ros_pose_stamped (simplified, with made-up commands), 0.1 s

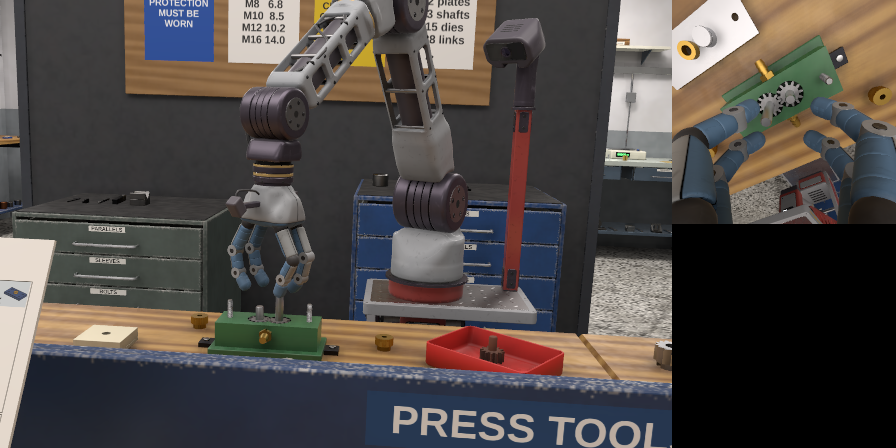R 762 -257 101, 1 -1 -100, -48 -88 0, 47, tips 18 -30 146, 18 33 146, -18 28 147, -18 -28 146. Camera 1750 -81 363, -98 -8 -17, -9 100 3
pose: {position: {x: 0.7616, y: -0.2567, z: 0.1009}, orientation: {x: 0.969, y: -0.246, z: 0.003, w: 0.002}}
gripper: {position: 0.0467}
thumb: {thumb_x: 0.0179, thumb_y: -0.0298, thumb_z: 0.1461}
index: {index_x: 0.0184, index_y: 0.0328, index_z: 0.1460}
middle: {middle_x: -0.0184, middle_y: 0.0276, middle_z: 0.1465}
ring: {ring_x: -0.0184, ring_y: -0.0276, ring_z: 0.1461}

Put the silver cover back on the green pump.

pose: {position: {x: 0.7849, y: -0.2446, z: 0.1109}, orientation: {x: 0.999, y: -0.052, z: 0.004, w: 0.001}}
gripper: {position: 0.0675}
thumb: {thumb_x: 0.0179, thumb_y: -0.0408, thumb_z: 0.1471}
index: {index_x: 0.0184, index_y: 0.0448, index_z: 0.1470}
middle: {middle_x: -0.0184, middle_y: 0.0396, middle_z: 0.1465}
ring: {ring_x: -0.0184, ring_y: -0.0396, ring_z: 0.1471}
